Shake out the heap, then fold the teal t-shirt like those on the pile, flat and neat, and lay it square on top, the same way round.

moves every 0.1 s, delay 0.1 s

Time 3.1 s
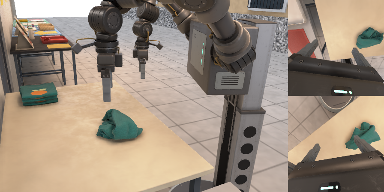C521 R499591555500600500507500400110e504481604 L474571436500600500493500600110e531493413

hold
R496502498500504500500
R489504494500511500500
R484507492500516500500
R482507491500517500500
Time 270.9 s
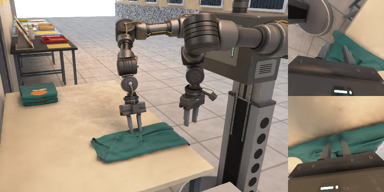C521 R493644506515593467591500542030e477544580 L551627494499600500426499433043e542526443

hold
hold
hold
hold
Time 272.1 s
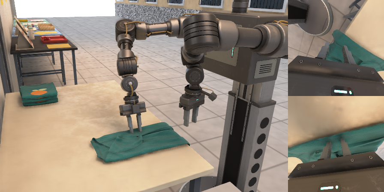C521 R493644506515593467591500542030e477544580 L551627494499600500426499433043e542526443

hold
hold
hold
hold
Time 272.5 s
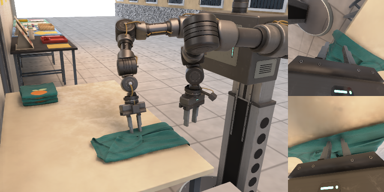C521 R493644506515593467591500542030e477544580 L551627494499600500426499433043e542526443

L494499496500492500500
L489497491500484500503
L486496489500480500500e506492489
L486496489500480500504
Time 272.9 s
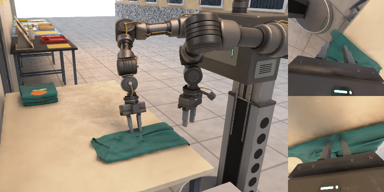C521 R493644506516593467591500542030e477543580 L547626491500600500439500421046e544525440

L486497489500480500500
L486497489500480500500
L486496489500480500500
L486496489500480500500
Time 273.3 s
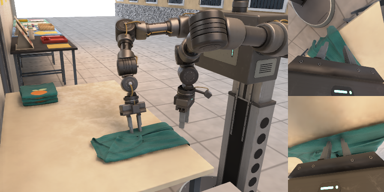C521 R493644506515593467591500542030e477543580 L541624487500600500464500407047e546523435

L486496489500480500500
L486496489500480500503
L486496489500480500500
L487497489500480500505
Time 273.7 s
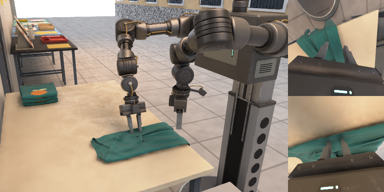C521 R493644506515593467591500542030e477543580 L536623482500600500492500400048e549523432

L486497489499480500500
L486497489499481500500e503496496
L486498491500481500500e503497496
L486500493500481500500e501501498
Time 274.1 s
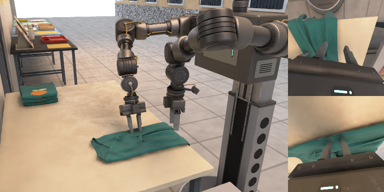C521 R493644506515593467591500542030e477543580 L530622478500600499519499402052e550522430

L486500494500481500500e500502499
L486500494500482500500
L486501495500482500500
L486501495500482500500
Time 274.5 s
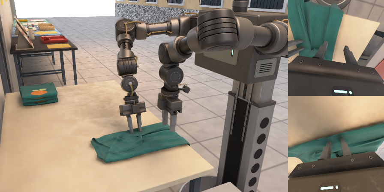C521 R493644506515593467591500542030e477543580 L525622476501600500544499410052e550523429

L486501494500481501500
L486501494500482501500
L486501494500482500500
L486500494500482500500
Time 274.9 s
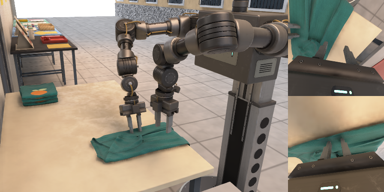C521 R493644506515593467591500542030e477543580 L519622473500600500566500425052e550525429

L486500494500482500500
L486501494500481500500
L486501494500481500500
L486501494499482500500
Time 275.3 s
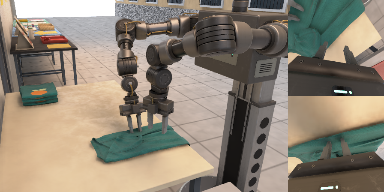C521 R493644506515593467591500542030e477543580 L513623471501600500583500445052e549527430

L486501495499482500500
L486501495500482500500e497500505
L486502496500482500500e496503506
L485503496500482500500e495505508
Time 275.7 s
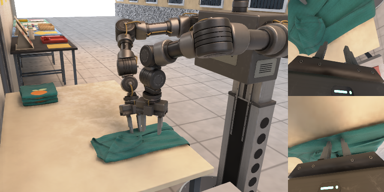C521 R493644506515593467591500542030e477543580 L507623468501600500595499468052e548528432

L486505497500481499500
L485505497500481499500
L485505498500482499500
L486505498500482499500
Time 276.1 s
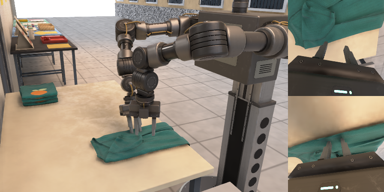C521 R493644506515593467591500542030e477543580 L501625467502600500600498494052e545531435

L486505498500481499500
L485505497500481499500
L485505497500481499500
L486506497500481499500
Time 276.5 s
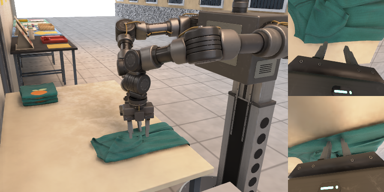C521 R493644506515593467591500542030e477544580 L495627466504600501598496521052e543535439

L486505498499481500500
L486505498500483500500
L491503499500489500500
hold
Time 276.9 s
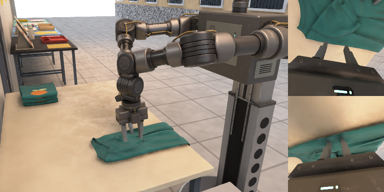C521 R493644506515593467591500542030e477544580 L490629465504600502590495542052e541539444

hold
hold
hold
R502501501 B502500500
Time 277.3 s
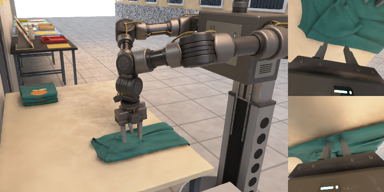C521 R493644506515593467591500542030e477544580 L490629465504600502590495543052e541539444

R504501502 B504500500
R505501503e500497501 B506500500
R506501503 B507500500
R508500504 B509500500
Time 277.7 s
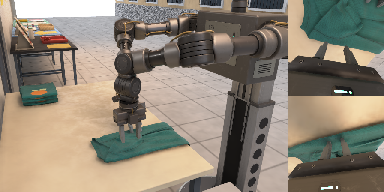C521 R493644506515593467591500542030e475543579 L488629464504600502590496543052e539538443

R510501505 L500501500 B511500500
R511501505 B512500500
R512501505 B513500500
R513500506 B515500500
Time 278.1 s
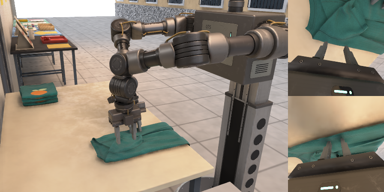C521 R493644506515593467591500542030e470543579 L484629462504600502590495543052e534538441

R514501506 B516500501
R514501506 B516500501
R515501507 B516500500
R515501507 B516500500
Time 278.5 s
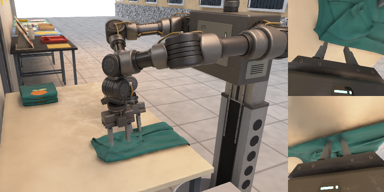C521 R492644505515593467591500542030e464544577 L478629459504600502590495543052e528538438

R515500507e499500503 B516500500
R514500507e500500500 B516500500
R513501507e500500500 B515500500
R513501506 B514500500
